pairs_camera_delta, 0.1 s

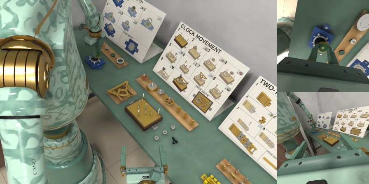R 13 188 833, -7 -70 71, 100 -2 8, 110. L -226 -212 1397, -7 66 74, 63 -55 55, 29. Base. Camera 978, 8 -67 -74

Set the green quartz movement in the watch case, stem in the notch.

R: position x=+0 y=+0 z=+0 | L: position x=-9 y=+6 z=-1 rotation rx=-0.4 ry=+7.3 rz=+8.2 grip=-8 | base forward=+0 left=+0 turn_left=+0.0
